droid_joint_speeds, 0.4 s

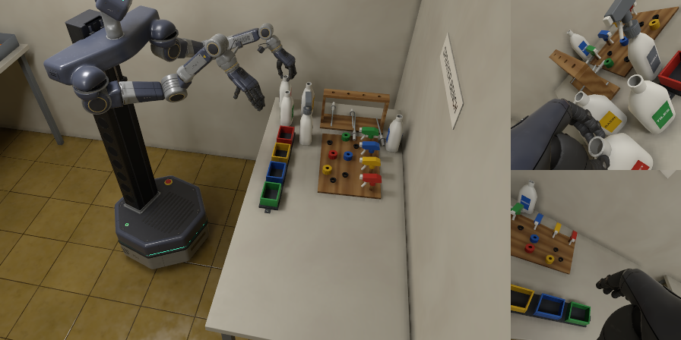R joints -52 84 30 60 -53 -98 11, 575 86 383, 0 0 -100, 100 0 0, 96, tips 15 -12 123, 21 106 124, 4 106 125, -13 107 122, -28 104 102. L joints 79 65 -55 68 67 -75 -25, 489 570 185, 0 0 -100, -100 0 0, 20, tips 15 -30 124, 24 -65 126, 6 -65 125, -9 -40 58, -21 -40 53. Torso joints 539. Base. Camera 1277 -1037 1331, -37 60 -71, 87 50 -3

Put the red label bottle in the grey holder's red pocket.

[0.00, 0.00, 0.00, 0.00, 0.00, 0.00, 0.00, 0.00, 0.000, 0.000, 0.000, 0.000, 0.000, 0.000, 0.000, 0.000, 0.000, 0.000, 0.000, 0.000, 0.000, 0.000, 0.000, -0.03, 0.24, 0.08, 0.00, 0.11, -0.18, 0.11, 0.95, 0.000, 0.000, 0.000, 0.000, 0.000, 0.000, 0.000, 0.000, 0.000, 0.000, -0.003, -0.002, -0.001, -0.003, -0.002, -0.001, 0.000, 0.000, 0.000]
